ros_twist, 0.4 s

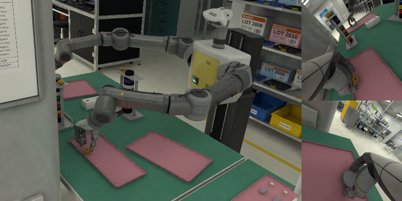R 854 -468 21, 0 0 -100, 86 -51 0, 59, tips 13 14 134, 26 88 135, 7 89 135, -11 43 72. L 811 204 43, 0 0 -100, -41 91 0, 36, tips 14 -25 134, 26 -77 135, 7 -77 135, -11 -44 71. Base. Camera 1110 1216 755, -44 -79 -43, -89 45 9

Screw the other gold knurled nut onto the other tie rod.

right_twist: {linear: {x: -0.001, y: 0.000, z: 0.001}, angular: {x: 0.00, y: 0.00, z: 0.00}}
right_gripper: {position: 0.058}
right_thumb: {thumb_x: 0.000, thumb_y: 0.000, thumb_z: 0.000}
right_index: {index_x: 0.000, index_y: 0.000, index_z: 0.000}
right_middle: {middle_x: 0.000, middle_y: 0.000, middle_z: 0.000}
right_ring: {ring_x: 0.000, ring_y: 0.000, ring_z: 0.000}
left_twist: {linear: {x: 0.002, y: -0.003, z: -0.026}, angular: {x: 0.00, y: 0.00, z: -0.13}}
left_gripper: {position: 0.033}
left_thumb: {thumb_x: -0.001, thumb_y: -0.011, thumb_z: -0.001}
left_index: {index_x: 0.000, index_y: 0.000, index_z: 0.000}
left_middle: {middle_x: 0.000, middle_y: 0.005, middle_z: -0.001}
left_ring: {ring_x: 0.000, ring_y: 0.000, ring_z: 0.000}
cmd_vel: {linear: {x: 0.000, y: 0.000}, angular: {z: 0.000}}
